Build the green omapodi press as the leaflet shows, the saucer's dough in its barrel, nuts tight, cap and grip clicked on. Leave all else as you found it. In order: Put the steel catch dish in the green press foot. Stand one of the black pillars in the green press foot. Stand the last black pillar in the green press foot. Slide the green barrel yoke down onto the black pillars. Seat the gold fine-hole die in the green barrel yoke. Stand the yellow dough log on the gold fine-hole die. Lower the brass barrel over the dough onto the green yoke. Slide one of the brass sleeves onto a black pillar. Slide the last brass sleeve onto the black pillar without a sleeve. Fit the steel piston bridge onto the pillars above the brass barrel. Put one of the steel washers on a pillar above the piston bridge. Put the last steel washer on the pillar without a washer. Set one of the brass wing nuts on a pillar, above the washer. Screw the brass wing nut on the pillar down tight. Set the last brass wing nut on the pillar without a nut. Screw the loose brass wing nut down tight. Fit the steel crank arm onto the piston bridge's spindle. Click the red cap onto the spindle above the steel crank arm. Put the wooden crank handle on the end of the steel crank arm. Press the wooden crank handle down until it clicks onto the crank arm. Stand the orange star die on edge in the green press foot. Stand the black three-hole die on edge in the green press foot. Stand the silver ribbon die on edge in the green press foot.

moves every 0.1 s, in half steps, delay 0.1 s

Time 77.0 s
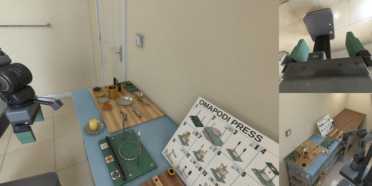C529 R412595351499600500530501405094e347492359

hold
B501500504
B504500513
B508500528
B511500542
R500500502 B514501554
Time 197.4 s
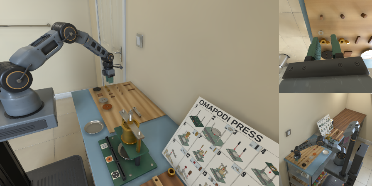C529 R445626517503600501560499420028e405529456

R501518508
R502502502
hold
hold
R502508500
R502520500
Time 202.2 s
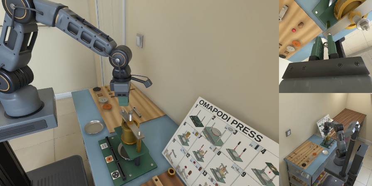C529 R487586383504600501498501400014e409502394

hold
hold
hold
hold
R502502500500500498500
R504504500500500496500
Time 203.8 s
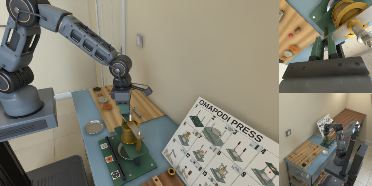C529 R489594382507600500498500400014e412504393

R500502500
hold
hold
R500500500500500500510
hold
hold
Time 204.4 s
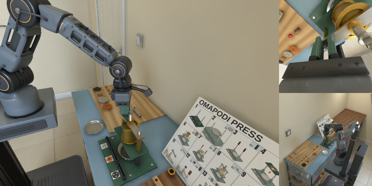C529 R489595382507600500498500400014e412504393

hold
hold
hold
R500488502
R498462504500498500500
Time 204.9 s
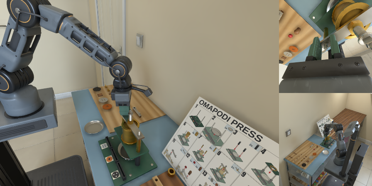C529 R489595382507600500498500400024e412504393

R492448523500490500510
R478466559500476500500
R467498592498462502500
R461522610498452502500
R459532613498448502500
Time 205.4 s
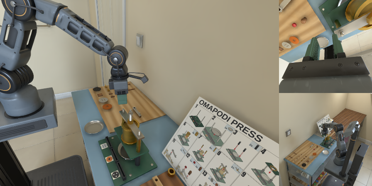C529 R484588396506600501518500402034e406500397

R459536615498448502500
R459536613498448502500
R459536613500448502500
R459536613500446502500
R459536613500446502500
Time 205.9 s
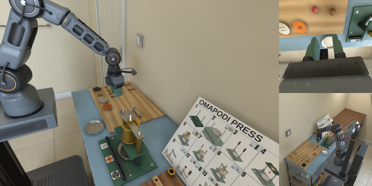C529 R472598425504600502561499421034e403499407

R459536613498446502500
R459536613498446502500
R459536615500446502500
R459538615500446502500
R459538613500446502500
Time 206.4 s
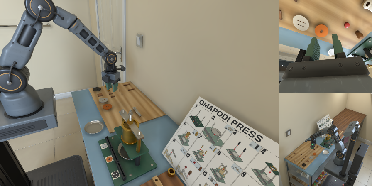C529 R461607454502600501591499459034e404502419

R461536612500448500500
R459536613500448500500
R459536613500450502500
R459536613498452502500
R461536612498452502500
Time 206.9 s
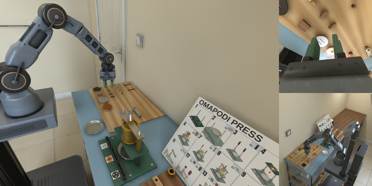C529 R450616483500600501600500504034e405510436

R461536612500452500500
R461536612500454500500
R464536600500460500500
R473536575500470502500
R485530548500482502500
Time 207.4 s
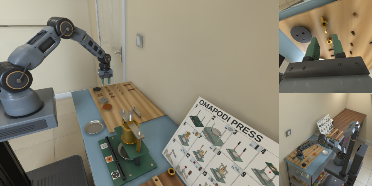C529 R440626510500600499590501543034e403523453

R494516521
R499504506502498500500
hold
hold
hold
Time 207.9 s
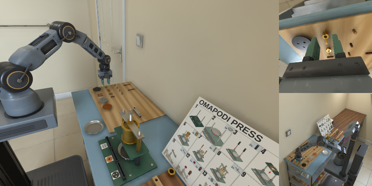C529 R438629514499600500588501548034e403528457

hold
R502500498
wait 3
R500514500
R500530500
R500538500
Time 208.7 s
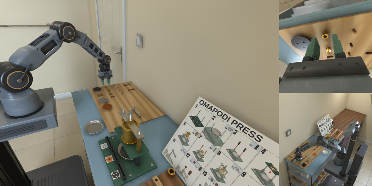C529 R438630514499600500588501548034e403529457

R500532502500500500474
R500518500
R500506500
hold
hold
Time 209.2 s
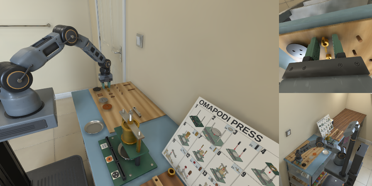C529 R438636514499600499588501548034e405533459

hold
hold
hold
R500494498
R501470494
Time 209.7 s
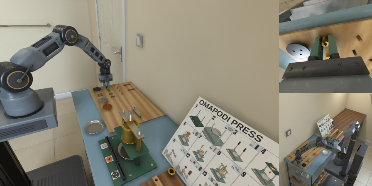C529 R438636514499600499588501548017e405533459

R508442481
R523436445
R535446408500502500500
R543454387500504500500
R545456385498506500500
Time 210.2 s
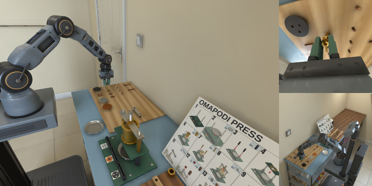C529 R444623501499600500588501547017e405521450

R545458385498506500500
R547458383498506500500
R547458383500508500500
R545458383500510500500
R545458383498510500500
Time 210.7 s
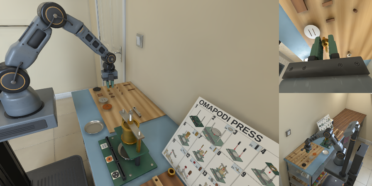C529 R456612471499600501591501541017e406508432

R545456383498510500500
R547456385498512500500
R547458383498512500500
R547458383498512500500
R547458383500512500500
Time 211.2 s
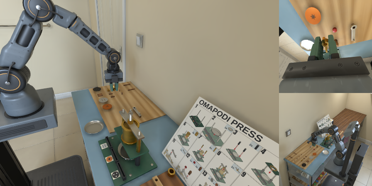C529 R466602444499600500594501533017e406502417

R547456383500512498500
R545458385498512498500
R547458385498510500500
R547458383500510500500
R547458383500510500500
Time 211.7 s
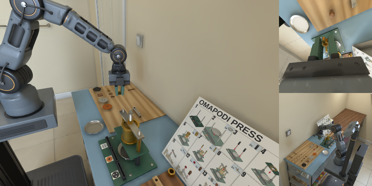C529 R480590412499600501597501523017e406500404

R545458383498508500500
R545458383498506500500
R545460385500506500500
R545460385
R545460385498504500500
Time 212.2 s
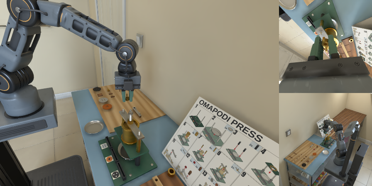C529 R492579382499600501599501516017e412504394

R545464385
R543476387
R537520404500500498500
R529564425
R516580458
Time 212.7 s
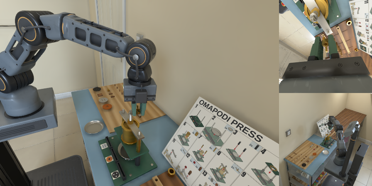C529 R502574356499600501599501515017e422515381

R507570485
R500542502
R500516504
hold
hold
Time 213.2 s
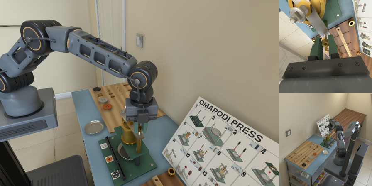C529 R504588351500600501599500515017e426521378

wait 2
R500502498
R500506496
R499508494
R500508498
R500508504
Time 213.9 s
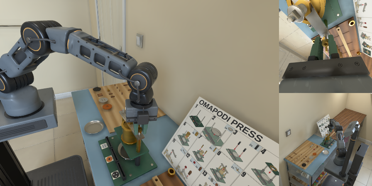C529 R504589350500600501599500515017e427522377

R499510508
R500512504
R500512500
R500512498
R500510500
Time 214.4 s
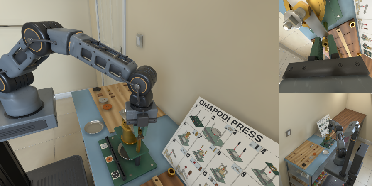C529 R504592351500600501599500515017e427522378

hold
hold
R500502500500500500529
hold
hold
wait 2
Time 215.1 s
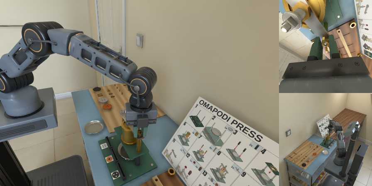C529 R504593351499600501599501515024e427523377

R500500500
hold
hold
R498498500
R492488499
R487480493
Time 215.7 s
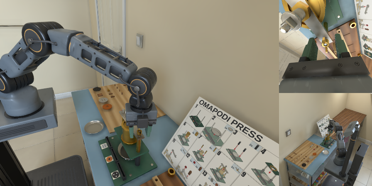C529 R504593351499600501599501515046e427523377

R491486471
R497496452
R485502453
R467500471
R453498491
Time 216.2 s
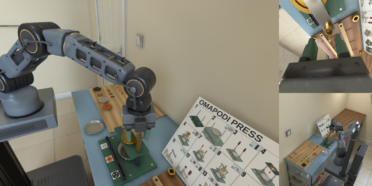C529 R502591343499600501599501515046e426522374

R455500509
R467500533
R481498554
R490500565
R496500565
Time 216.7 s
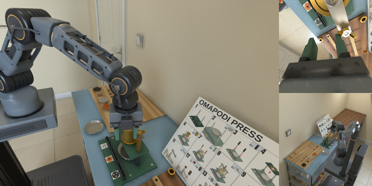C529 R492591347500600501599500515046e419513377

R515500551
R533500531
R545502510
R545500491
R535500466
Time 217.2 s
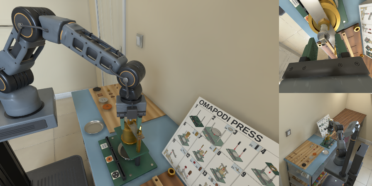C529 R497591358499600501599501515045e421514382

R521500446
R511500433
R503502433
R483502451
R465500471
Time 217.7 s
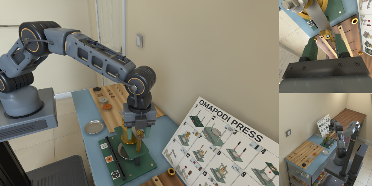C529 R503591345499600501599501515046e426523375

R453498491
R455500509
R465500534
R479500554
R490500565
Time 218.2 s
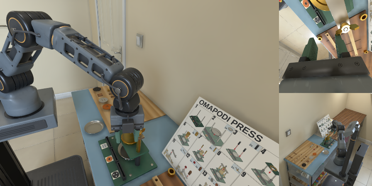C529 R493591344500600501599500515046e420515376

R498500564
R515500549
R533500529
R545500510
R546500493
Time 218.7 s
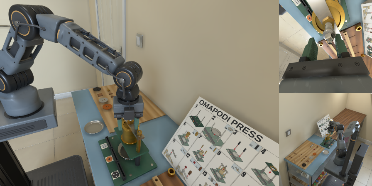C529 R495591357499600501599501515045e420513382

R535500468
R521502446
R511502433
R503500433
R483500451
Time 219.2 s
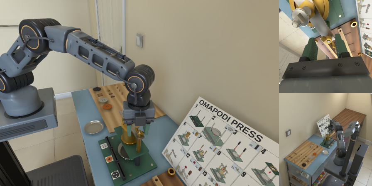C529 R502591349499600501599501515046e426521377

R465500471
R453500491
R455500509
R467500533
R479498554
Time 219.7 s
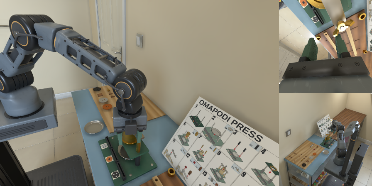C529 R496592342500600501599500515046e421517375

R490500565
R496500565
R515500549
R535500529
R545500510
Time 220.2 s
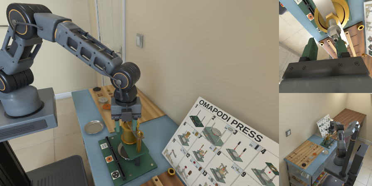C529 R493592356500600500599500515046e418511381

R546500493
R535500468
R521502446
R511502433
R503502433
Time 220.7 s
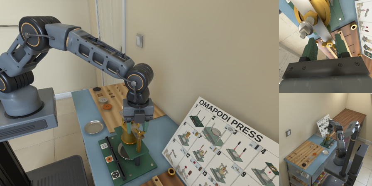C529 R502592352499600501599501515046e425520378

R483500451
R465500471
R455498490
R455500509
R465500534
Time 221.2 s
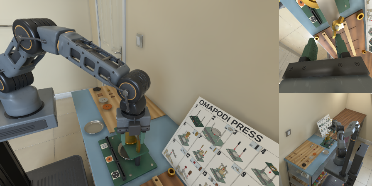C529 R497592342500600501599500515046e423519374

R479496548
R494482539
R504472518
R525476506
R547492505
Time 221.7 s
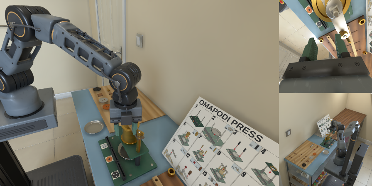C529 R492589349500600501599500515046e418512378

R559500508
R553508507500500500486
R531526505
R510542503
R500530500
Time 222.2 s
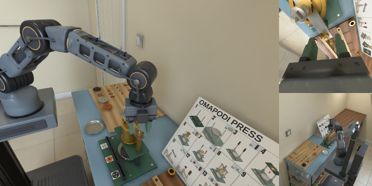C529 R504590351499600501599501515046e427522378

R500512500
hold
R500500500500500500477
hold
hold
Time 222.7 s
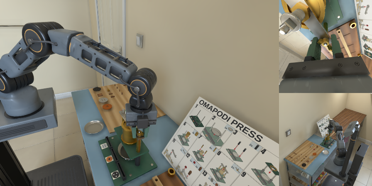C529 R504594351499600501599501515028e427523377

hold
hold
hold
R500500500500544500500
R500500500500588500500
R500500500500610500500
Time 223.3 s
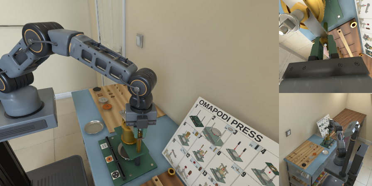C529 R504594351499600501599501512016e427523377

R500500500500610500500
R502500500500612500500
R502498500500612500500
R502498500500612500500
R502498500500612500500
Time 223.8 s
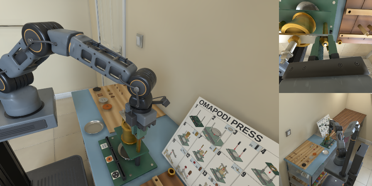C529 R504594351499600501558501419016e427523377

R502498500500612500500
R502498498500612500500
R502498498500610500500
R502498498500612500500
R502498498500612500500
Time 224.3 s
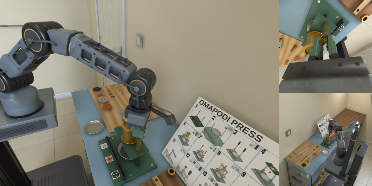C529 R504594351499600501463501407016e427522378

R502498498500612500500
R502498498500612500500
R502498498500612500500
R502498496500612500500
R502498496500608500500
